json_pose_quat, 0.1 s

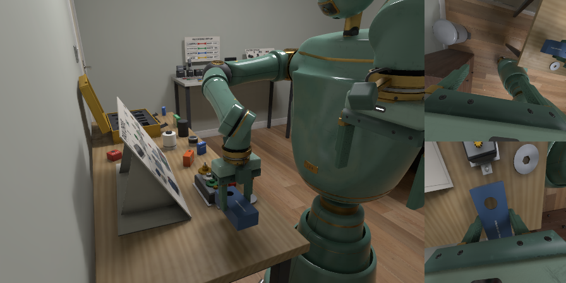R 454 74 78, 0 1 -100, -100 -2 0, 55. L 370 347 275, 0 0 -100, 0 -100 0, 110. Base. Camera 716 576 476, -34 -86 -38, -93 38 -1
{"right": {"position": [0.454, 0.074, 0.078], "rotation": [0.002, -0.716, 0.699, 0.003], "gripper": 0.055}, "left": {"position": [0.370, 0.347, 0.275], "rotation": [0.000, 1.000, 0.001, 0.000], "gripper": 0.110}, "base": [0.000, 0.000, 0.000]}

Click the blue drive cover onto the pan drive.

{"right": {"position": [0.455, 0.068, 0.126], "rotation": [0.001, -0.716, 0.698, 0.003], "gripper": 0.044}, "left": {"position": [0.369, 0.347, 0.275]}}
